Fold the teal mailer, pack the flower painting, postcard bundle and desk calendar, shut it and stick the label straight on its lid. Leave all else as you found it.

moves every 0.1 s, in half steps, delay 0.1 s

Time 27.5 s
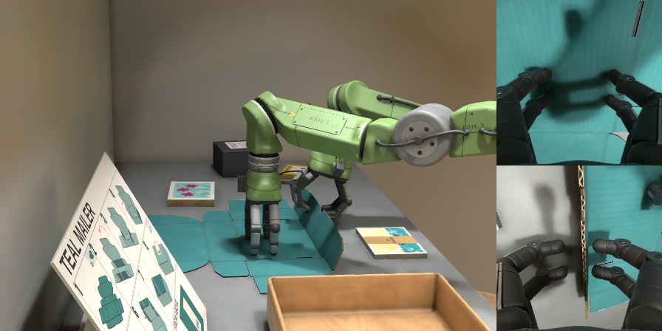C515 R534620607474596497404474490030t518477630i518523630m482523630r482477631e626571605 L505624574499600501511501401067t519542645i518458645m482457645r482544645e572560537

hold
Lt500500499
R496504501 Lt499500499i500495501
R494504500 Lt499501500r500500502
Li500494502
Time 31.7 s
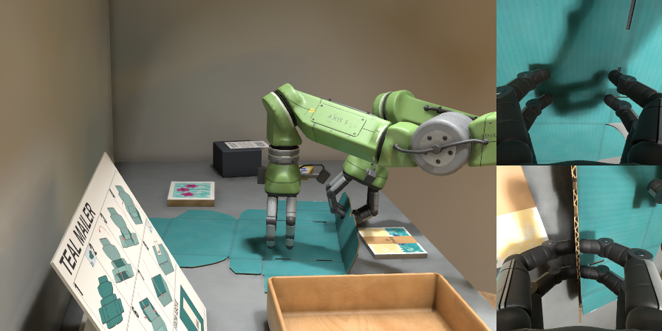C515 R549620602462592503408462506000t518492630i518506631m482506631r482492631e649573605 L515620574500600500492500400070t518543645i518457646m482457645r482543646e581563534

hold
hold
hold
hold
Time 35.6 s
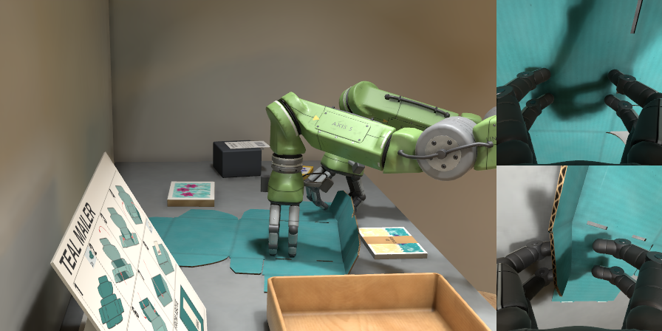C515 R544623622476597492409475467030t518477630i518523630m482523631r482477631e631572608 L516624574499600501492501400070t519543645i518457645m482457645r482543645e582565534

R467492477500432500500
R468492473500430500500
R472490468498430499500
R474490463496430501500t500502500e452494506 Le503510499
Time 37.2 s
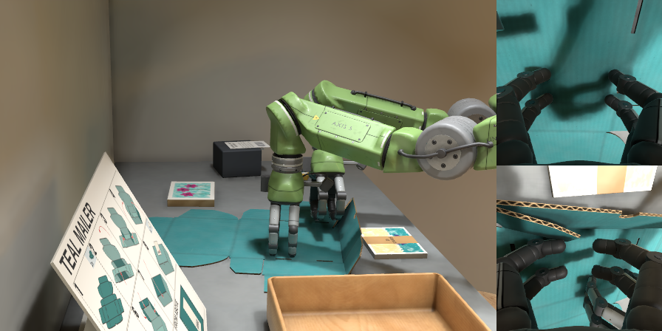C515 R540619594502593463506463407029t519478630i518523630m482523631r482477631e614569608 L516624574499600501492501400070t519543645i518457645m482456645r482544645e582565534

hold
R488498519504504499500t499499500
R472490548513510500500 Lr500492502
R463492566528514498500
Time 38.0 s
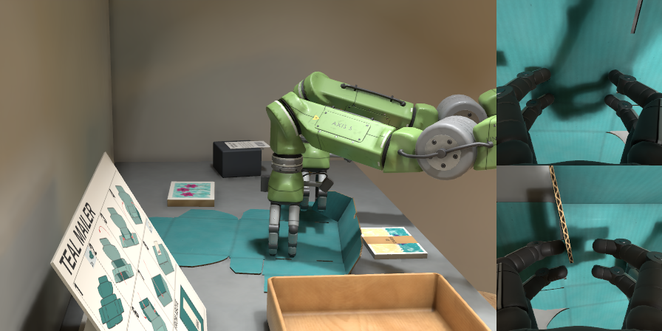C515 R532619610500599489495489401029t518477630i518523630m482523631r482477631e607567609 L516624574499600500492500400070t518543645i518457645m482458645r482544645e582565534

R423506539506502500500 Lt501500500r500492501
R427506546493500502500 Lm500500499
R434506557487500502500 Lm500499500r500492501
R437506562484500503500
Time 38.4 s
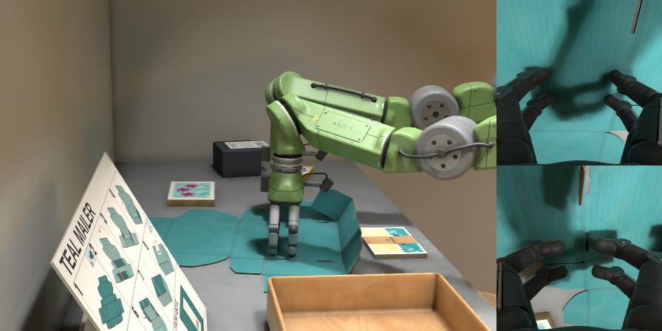C515 R517620619501600495493495400029t518477630i518523630m482523631r482477631e592562612 L516624574499600500492500400071t518543645i518457645m482458645r482543645e582565534

R438506564484500503500
R454518548489500503500
R477538520
R492544500
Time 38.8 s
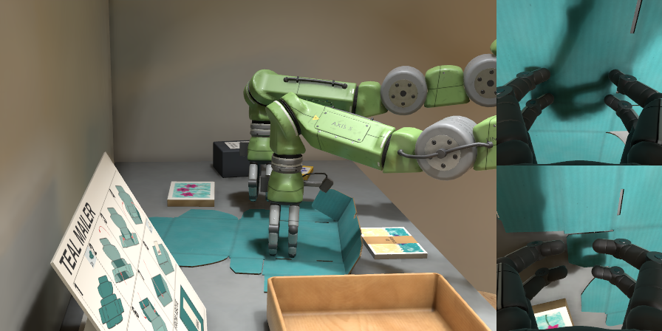C515 R506622631500599484493484401029t518477630i518523630m482523631r482477631e579554621 L516624574499600500492500400071t519543645i518457645m482458645r482543645e582565533

R496536492
R495522488 Lm500499500
R495512482
R495510475t500500501
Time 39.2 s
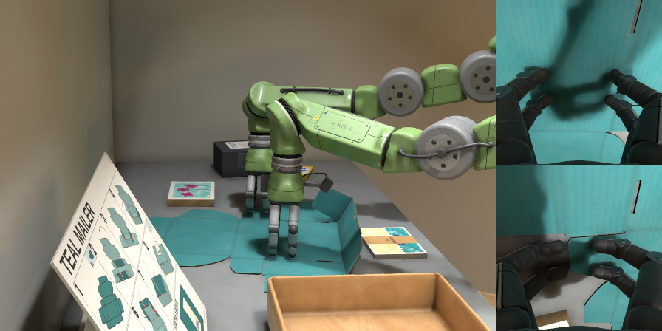C515 R505628630499599485493485401029t518477630i518523630m482523631r482478630e579555621 L516624574499600501492501400071t519543645i518457645m482458645r482543645e582565534

R496510474r500499501
R497510476t501502501
R498510480t501505500r500504500 L503538497
R497508482t500506498i500497499m500497498r500505498 Li500495503r500490501
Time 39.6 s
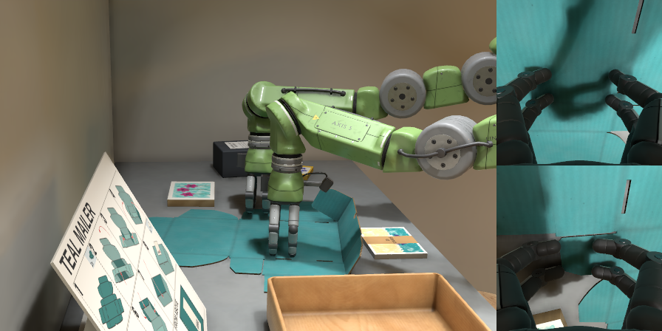C515 R505627628498599485493485401035t518472631i518523630m482523631r482472631e579556620 L516624574499600500492500400069t519543645i518458645m482457645r482545645e582565534

R499504483t500508497i500495498m500494498r500508497 Lr500489501
R498498485496500501500i500495498 Li500494503
R498490487491500501500
R498484487485500500500 Lr500488501
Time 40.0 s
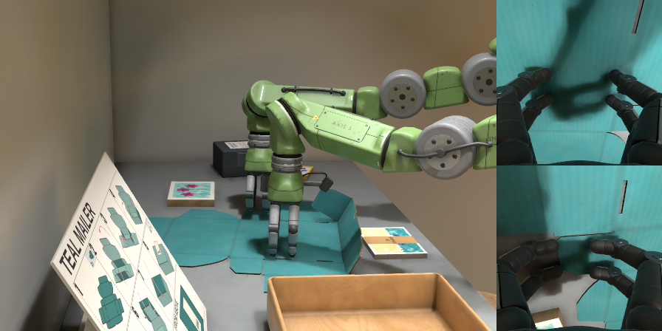C515 R505626628498599485493485401032t518470632i518519629m482518629r482471632e580556619 L516624574499600501492500400069t519543645i518458645m482457645r482545645e582565534

R497478489482500498500
R497474484479502500500r500509497 Li500493502
R496474480477502501500 Lr500488501
R496476474475500501500
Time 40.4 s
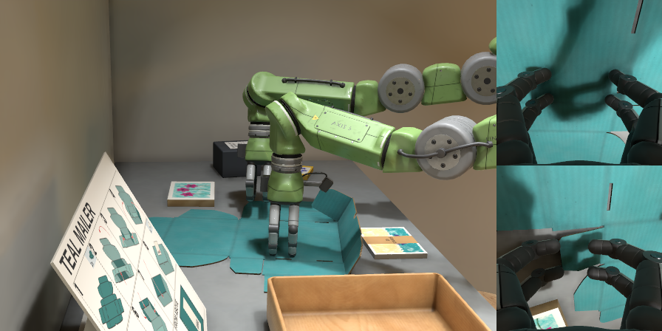C515 R505620627498597474493474404029t519472631i518518628m482517629r482473630e579553623 L516624574499600501492501400070t519543645i518458645m482457645r482544645e582565533

R497478470475500501500
R496482465473500500500r500504500
R495486463473500500500t500504501i500499500r500504500
R495488463475500501500t500503501m500499499r500503500 Lr500489501
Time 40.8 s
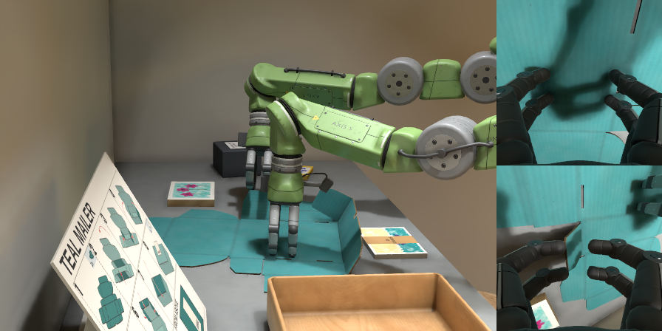C515 R504613622496591458493458409023t519479627i518518628m482517629r482480627e579549625 L516624574499600501492501400071t519543645i518456645m482457645r482543645e582565533

R495492461477500501500t500500502i500500501m500501500r500501502
R494498458483500501500t500498502i500502501m500502500r500499502e502510494 Le504510499
R493504454t500497502i500503501m500503501r500498502e503514484 Li500496502r500490501
R495514450t500497502i500503501m500503501r500497502e503514478
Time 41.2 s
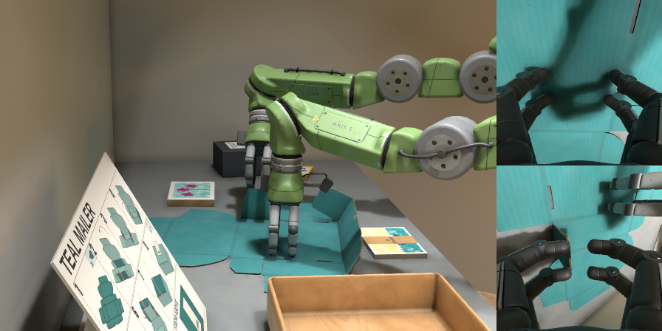C515 R504609614495584445494445417019t519482628i518517629m482517628r482483628e579549625 L516624574499600501492501400072t519543645i518456645m482457645r482542645e582565533

R495522448t500496502i500505502m500505502r500494503e503516476
R495528450i500504501r500494502e503518476 Li500497502r500491501
R492530458r500495502e500518481 Le504512499
R492532464498500499500
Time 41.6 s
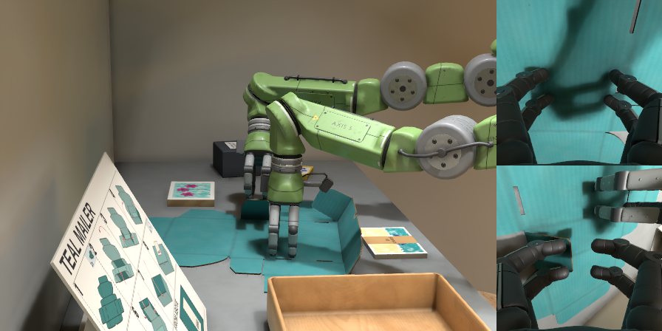C515 R503613603495583445494444417028t519478630i518522630m482522630r482478630e580552620 L516624574499600501492501400072t519543645i518456645m482457645r482542645e582564533

R494532473496500499500r500500501
R496532480r500501500 Li500498502r500491502
R495530488
R496522492
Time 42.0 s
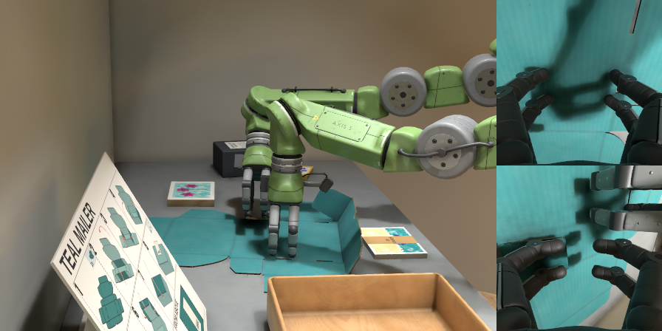C515 R503619597496582443494443418030t519477631i518523630m482523631r482476631e579555618 L516624574499600501492501400071t519543645i518456645m482457645r482542645e582564533

hold
Lr500491501
hold
hold
R497496503502500501500t500500501
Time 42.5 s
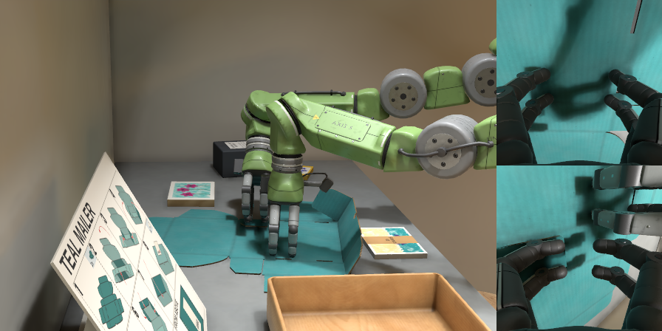C515 R502621596496583444494444418030t519477630i518523630m482523631r482476631e579555617 L516624574499600500492500400071t519543645i518457645m482457645r482543645e582564534

R498478512509500499500t500499501
R498468527521500498500t500493502i500506500m500506500r500494500 Li500498502
R498470539534500498500t500487503i500512504m500512504r500488503
R500486546543498497500t500486508i500514510m500517511r500484511
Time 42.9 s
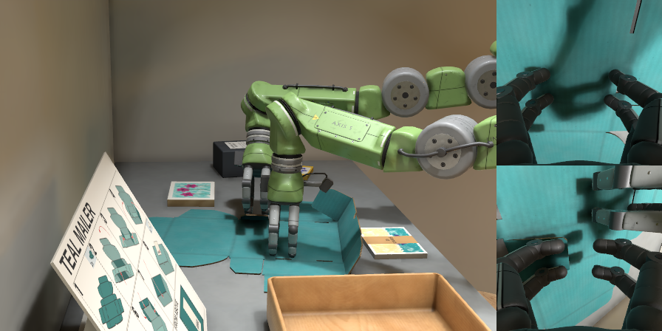C515 R503617599496587451493451413032t519476631i518524630m482524631r482476631e580554616 L516624574499600501492500400071t519543645i518456645m482457645r482543645e582564533

R501502551548500494500t500486513i500515514m500515514r500486514
R498516552550500495500r500491510 L503524499
R500526552552500495500t500496506e498500487 L503500499t500499499i500499501m500501499r500492500e503508499
R520522538539500497500e519524479 L512474487499482497500t500494493i500507492m500506492r500493492
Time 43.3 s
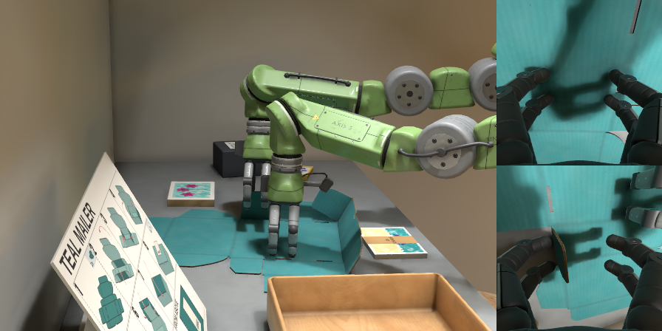C515 R503616610498598482493482402068t519458644i518542644m482543644r482458644e580553612 L516623574499600500492500400071t519543645i518456646m482457645r482542646e582564534

R552508514519500500500t500499500e548546486 L526450470500454500500t500490489i500512485m500512486r500492485e511496493
R574498492508500500500t500500499 L541436456499436502500t500488487i500512485m500511487r500495486
R576498478 L547436450499432502500t500491491i500510491m500510492r500493492
R554504460 L547448450501432503500i500509497m500509497r500492497
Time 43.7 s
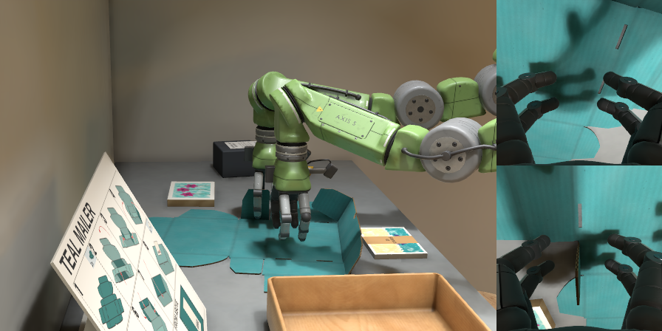C515 R511619615499600500492500400070t519457645i518543645m482543645r482457645e589561609 L520615569500600500520500402050t519533635i518468634m482468633r482531633e587564530

R522510442 L545468455505432504500i500504500m500504500r500494500
R503518449t500499500 L550490459506432506500t500498500i500505500m500504500r500496500
R499526475 L559504460507434511500t500498501i500501500m500501500r500499500
R502526494e498504499 L564510461508434513500t500497499i500509497m500508497r500493497e590526453
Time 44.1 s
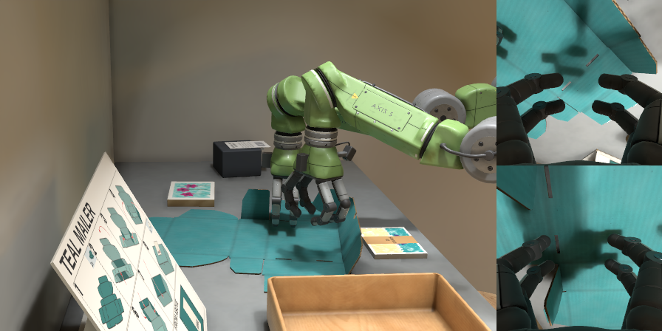C515 R518621605500600501493501400069t519458645i518543645m482543645r482457645e596564605 L530607559495600503565505424037t519528630i518475631m482475631r482524631e599563521

R504522499 L568510463510434516500t500497500i500501500m500501500r500499500
R504526499 L568512465510436516500t500497499i500504499m500504499r500495499
R504536501e498506499 L563514465508436513500t500493498i500508497m500508497r500492497e582522452
R506538502i500501501m500501501r500500501 L536538471507446511500t500499500i500498501m500498501r500502501
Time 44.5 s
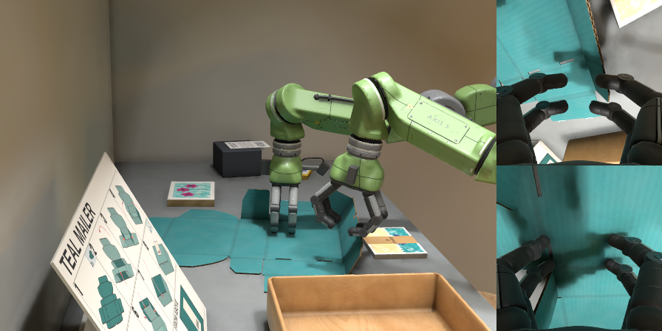C515 R518624605499600500493500400069t519457645i518542644m482542645r482457645e595564605 L544609551481598505591519464029t519524631i518479630m482479630r482521630e620567510

R506538502m500502501 L498568485505464506500
Ri500501502 L475574494501482503500
Rt500500501r500501502 L468560501
R506538502501500496500i500502502 L465534504500518500500
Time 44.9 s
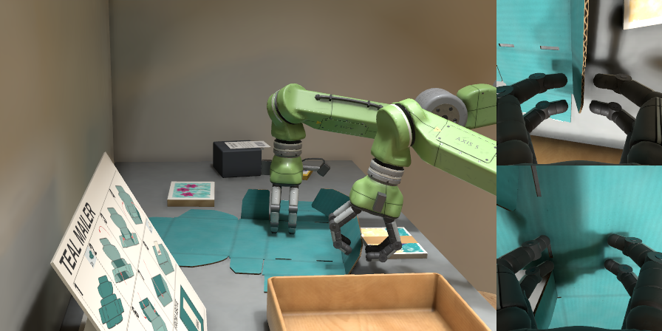C515 R518624604498600500493499400069t519457645i518542644m482542645r482457644e595564605 L547620547474597502596526493029t519523630i518478630m482478631r482522631e627573506

Ri500502503 L461506505500548500500
Rm500503502 L462490507500564500500
Rr500500502 L466488515500570500500
L470488522500570500500
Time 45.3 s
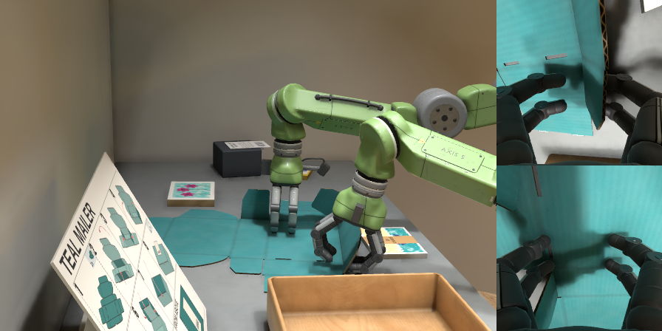C515 R518624605498600500493499400069t519457646i518542644m482542645r482457645e595564605 L541623548476597509590526466030t519523630i518477631m482477631r482523631e623575508

L471488527500570500500
Rr500500503 L472488529500570500500r500499499
Ri500503503m500504501 L475490532500570500500
Rt499499500 L478488537500570500500
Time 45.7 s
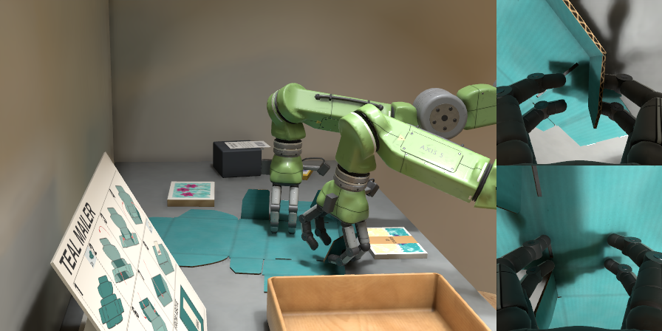C515 R518624605498600499493499400069t519457646i518542645m482542646r482457645e595564605 L536620553483597520561526425031t519524631i518477631m482477631r482524631e615575512

Rm500504500r500500502 L481486542502570501500
Ri500503502 L485488548506568500500t499498499
Rt500500499 L491492550508564500500t499497499
L499496550509552499500
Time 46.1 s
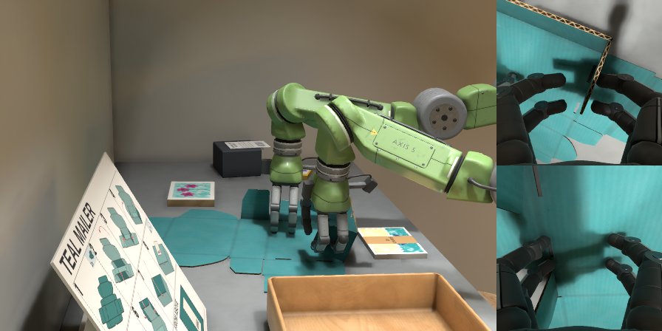C515 R518623605498600500493500400070t518457646i518542645m482544646r482457646e595564605 L533617562495596528515528405032t519525631i518477631m482477631r482523630e605573516

Rt501500500 L507500550509540499500t500497499
Rm500501500r500499501 L513506546509530499500
Rm500500499 L519510539509520497500
L520512531507510498500
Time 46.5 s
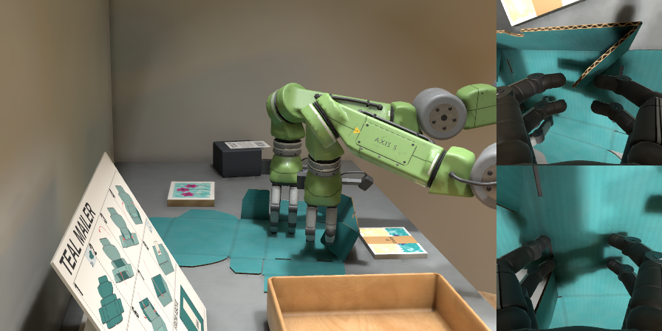C515 R518624605498600500493500400070t518457645i518543645m482545646r482458646e595564605 L535617572505594534484534407029t518522630i518477631m482477631r482523630e600572519

Ri500504502m500499500 L520514523504504499500
Rm500498500 L514512515
L504508508
Rt500501500
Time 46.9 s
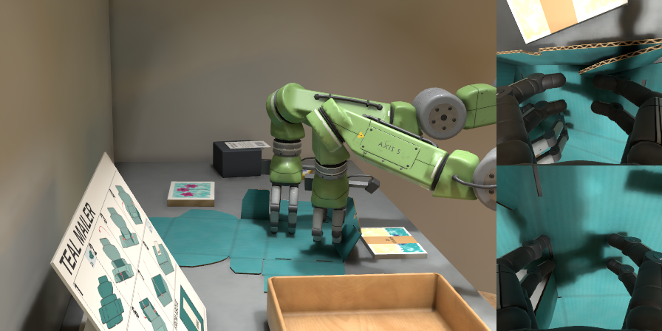C515 R518624605499600500493500400070t519457645i518543645m482544645r482457645e595564605 L540619577507593537480538410029t518522630i518477631m482477631r482523630e602573519

Lt500501501
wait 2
Ri500504502r500498502
L493504502t501501500
L491506503
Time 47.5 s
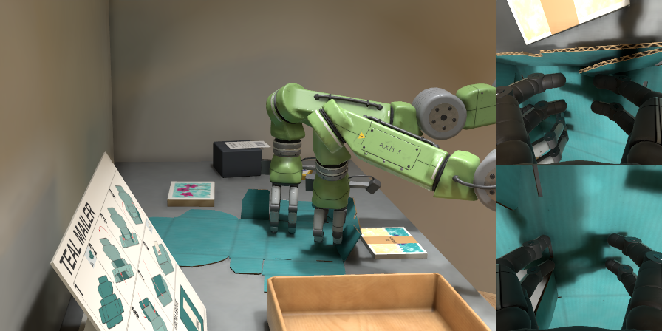C515 R518624605499600500493500400069t519457645i518543645m482543645r482457645e595564605 L540619577507593537480538410029t518522631i518477631m482477631r482523630e602574519

hold
Ri500505502 Lt500501500
hold
hold
L474496475492494500500
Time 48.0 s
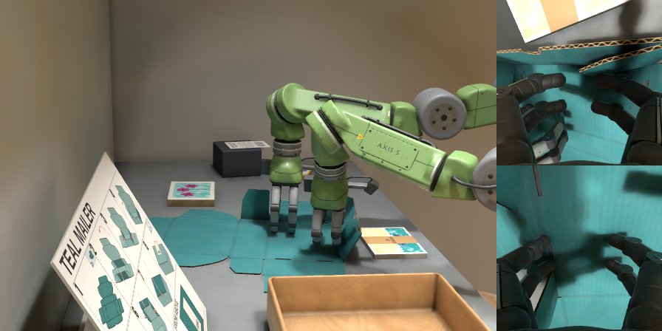C515 R518624605499600500493500400069t519457645i518543645m482543645r482457645e595564605 L539619578508593537480538410030t519523631i518477631m482477631r482523630e601574520

L453490450480486502500
Rr500497502 L448498440467484504500
L450510438455486505500
Ri500505503 L440510450456490505500t500499500
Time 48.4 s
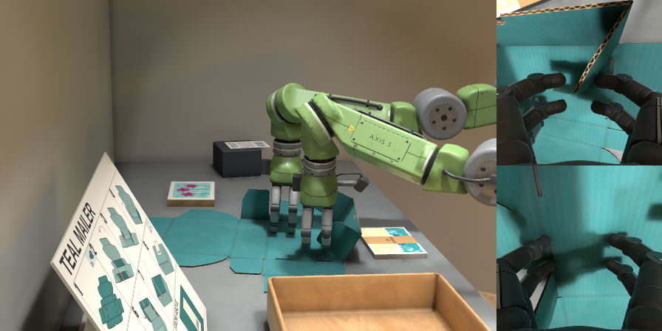C515 R518624605498600500493500400069t519457645i518543645m482543645r482457645e595564605 L531619567503598521488521403031t519524631i518477631m482477631r482523630e598571520

L432508464465492504500
L423508472482494503500
L418506473499498502500
L422506461510500501500
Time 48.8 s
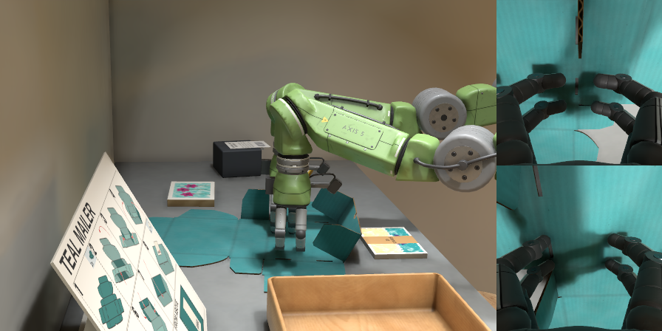C515 R518624605499600500493499400069t519457645i518543645m482543645r482458645e595564605 L517620558500600502493502400030t519523631i518477631m482477631r482523630e587567525

L427506452515500500500
L431506447517500499500
Ri500506502r500496501 L434510450517500499500
L458528472
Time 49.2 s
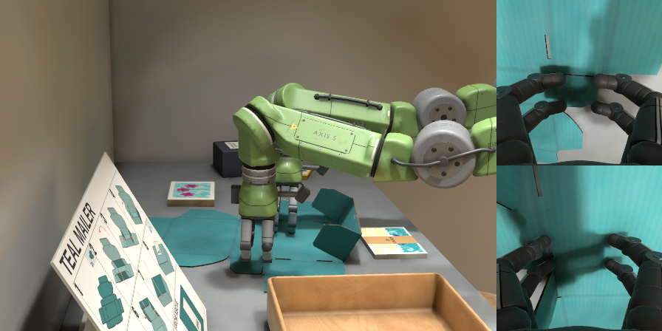C515 R518624605499600500493499400069t519457645i518543645m482543645r482457645e595564605 L502621548502599513493513401030t519523631i518477631m482477631r482523630e576565522

L483544495
L496542505
Rr500497502 L499528510
Ri500507503 L499516516
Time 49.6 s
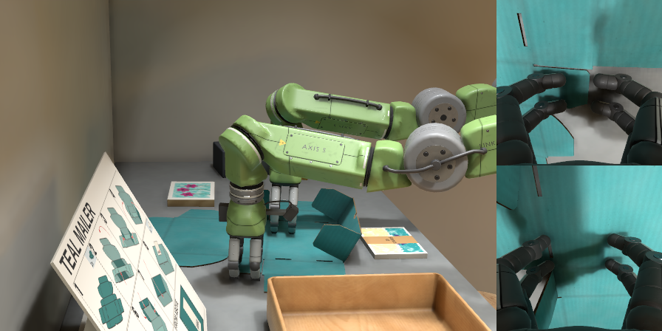C515 R518624605499600499493499400069t519457645i518542645m482543645r482457645e595564605 L498628546502599515493515401029t519522630i518477631m482477631r482523630e572565520

L499512523r500500501
L500512527r500501501
L501512530t499500501r500500501
L501510525r500498501
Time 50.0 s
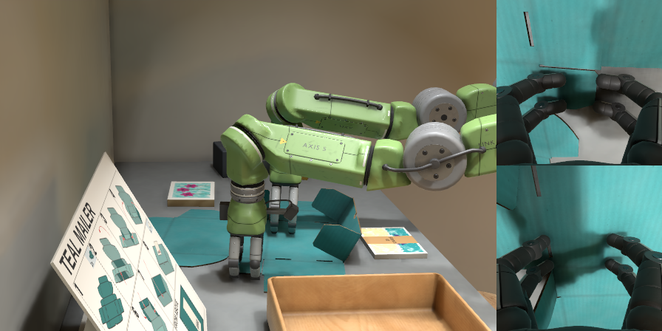C515 R518624604499600500493499400068t519457645i518541645m482543645r482456645e595564605 L498627548501599514493514401033t519527630i518477631m482477631r482526630e572565521

Ri500510502 L500510521t500495500i500503499m500503499r500496499
Ri500511502 L500506519t500492498i500506498m500506498r500491498
Rr500500501 L500502519504500499500
Ri500511502 L501494517507500498500r500491497
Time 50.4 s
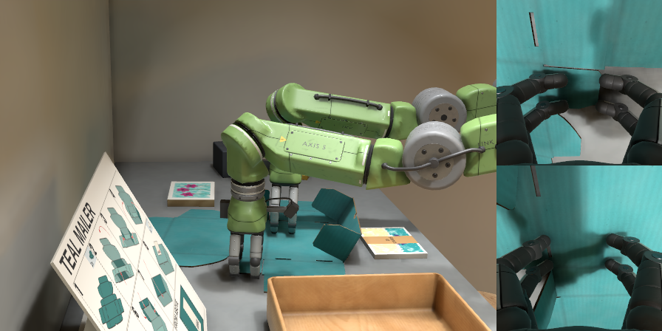C515 R518624604499600500493500400068t519457645i518541645m482543645r482456645e595564605 L498627549501599514493514401033t518529632i518481630m482480630r482529631e572565522

Ri500512502 L499486516511500499500
L500478515515500498500
Rt500499500i500512502r500500502 L502474515520500498500
Ri500512502 L500472519521500498500r500491497
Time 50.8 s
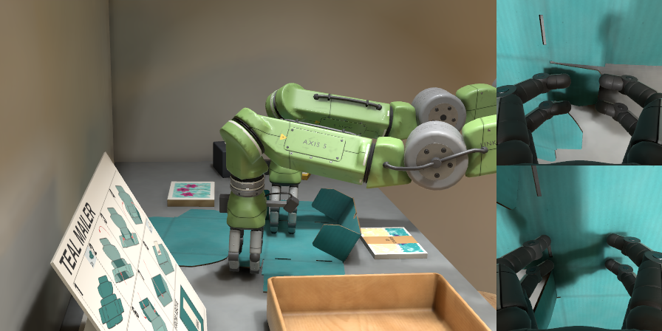C515 R518624605499600500493500400068t519458645i518542645m482543645r482456645e595564605 L498623550501598522493522403030t518529632i518483629m482483629r482528631e572565520

Ri500512502 L501474523524500497500
Ri500512502 L501474530526500498500
Ri500513502 L502478534526500496500
L503482539526500496500t500495501r500495500
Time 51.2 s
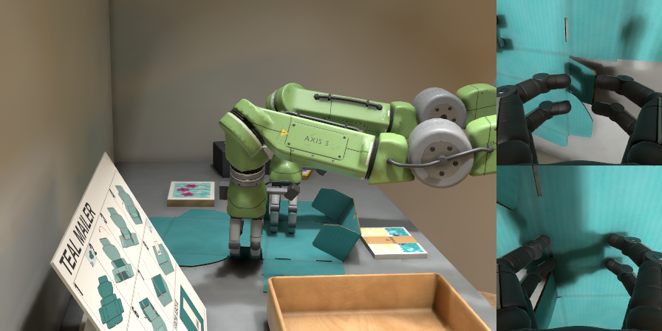C515 R518624605499600500493500400069t519457645i518542645m482543645r482457645e595564605 L499615553502593538493538408024t518523628i518483629m482483629r482522628e572563517

L502486540524500497500t500497501i500501499m500501499r500496500
L502492540524500497500r500498501
L502496540520500496500t500502502i500499500m500499500r500500502
L503502545513500498500i500497501m500497501r500502502
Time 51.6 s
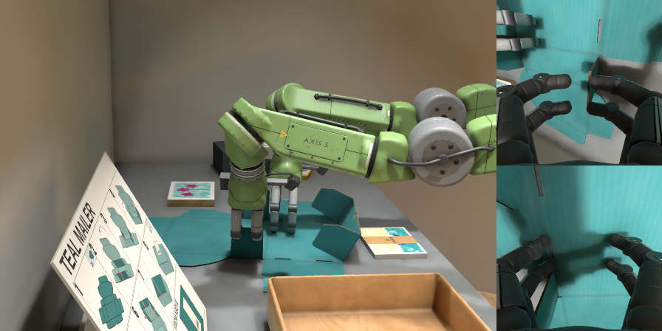C515 R518624605499600500493500400071t519457645i518544645m482543645r482458645e595564605 L499610561503585553493553415018t518517627i518484628m482483628r482517627e572562516

Rr500497501 L503510551t500504503i500496502r500503503
L502518553t500503502i500495502m500495502r500506503
L500520552r500507503
L502526547t500502501i500497501r500506502
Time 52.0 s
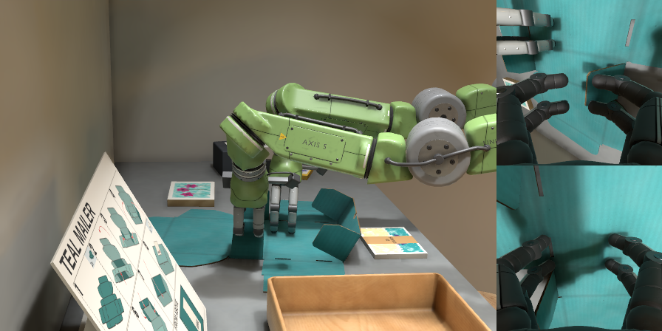C515 R518624605499600500493499400071t519457645i518544645m482543645r482458645e595564605 L500612571504583556494556417026t518522630i518479630m482480630r482520630e572563519

Rr500496501 L500532540t500501500
L500532534503500499500m500499500r500501500
Rt500501500r500496502 L500532527504500499500
Ri500511502 L498530518
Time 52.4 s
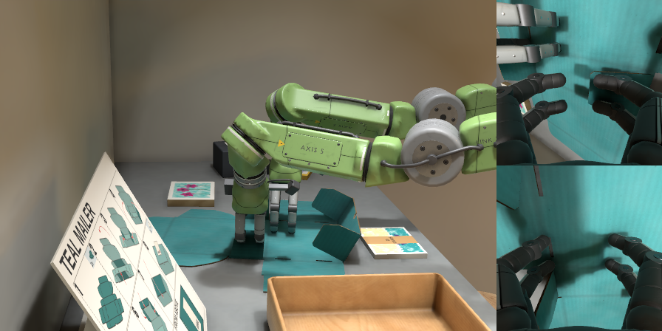C515 R518624605499600499493499400071t519457645i518543645m482543645r482458645e595563605 L501617579505582557494557418030t518523630i518477631m482478630r482525631e572564522

L498526512r500499500
Rt499501500 L498518508
Rr500496502 Lr500499500
hold
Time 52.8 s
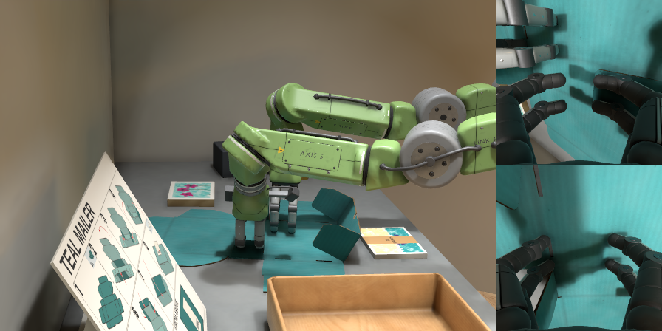C515 R518624605499600500493499400069t518457645i518543645m482543645r482457645e595563605 L501621581504582557493557418029t518523630i518477631m482477630r482524631e571565524

Ri500512501r500496501 Lt500501501
Rt501500500 L497506501500500500500
L495490494494500500500
L494474486485500500500t500501501
Rt500499500r500495502 L492468470474500502500
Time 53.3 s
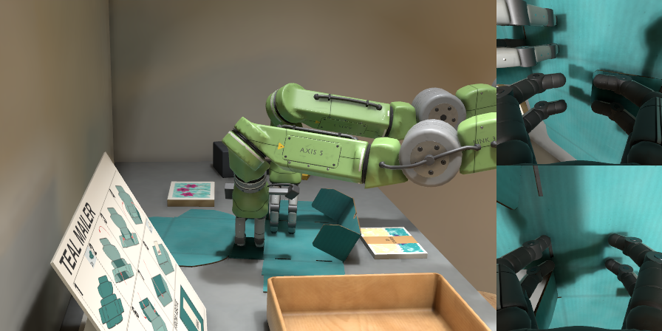C515 R518624605499600500493499400070t519458645i518543645m482543645r482457645e595564605 L501619580504584554493554416030t518523631i518477631m482477630r482523631e571565524

L494476458463500503500
L494492452455500503500
R507536498 L492506451449500503500
R507516498 L492520451447500502500
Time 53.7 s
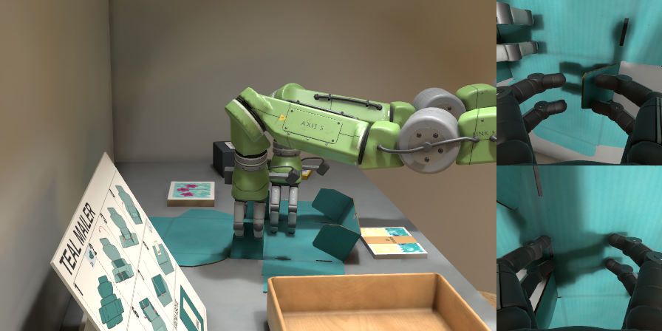C515 R518624605499600500493500400070t518457645i518543645m482543645r482457645e595564605 L500615570501596528493528404030t518523631i518477631m482477630r482523631e571560526

R508496494i500512502 L488524452451500504500t500497500i500503500m500503500r500497500
R518490476 L461514471468500503500t500495500i500505500m500505500r500495500
R530490457i500499500 L440498492t500495500i500505500r500495500
R536490446i500491499r500502499 L456490501t500496500i500504500m500504500r500496500
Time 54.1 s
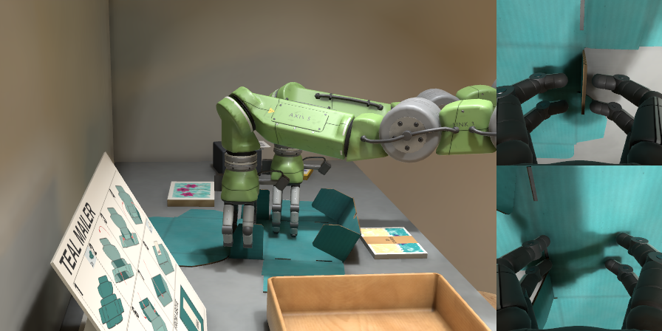C515 R519623601500600500493500400081t518457645i518554647m482543645r482453647e597563604 L493619562501600501492501400024t518520631i518480631m482480630r482520631e567557531

R531496447i500490499r500504499 Lt500500499i500503499m500503499r500497499
R520508469i500492499 Lt500495496i500510495m500510495r500490495
R509522490 Lt500498500i500503500m500503500r500496500
R501528498 L500500500t500497501i500504501m500503501r500496501
